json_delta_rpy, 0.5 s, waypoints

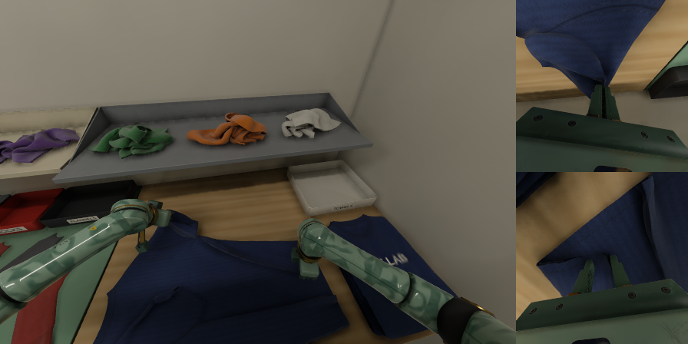R 364 -148 19, 0 -1 -100, -99 12 0, 30. L 513 343 116, 60 12 -79, 7 98 21, 3. Base. Head 0 40. Camera 133 0 639, 76 0 -64, 0 -100 0

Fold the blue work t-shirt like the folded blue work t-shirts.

{"right": {"position": {"x": 0.5, "y": 0.4, "z": -2.1}, "rotation": {"roll": 0.1, "pitch": -0.4, "yaw": 0.4}, "grip": 0.20}, "left": {"position": {"x": 0.0, "y": -0.1, "z": 0.1}, "rotation": {"roll": -0.1, "pitch": 0.4, "yaw": 0.0}, "grip": 0.05}, "base": {"forward": 0.1, "left": -0.1, "turn_left": 0.0}}
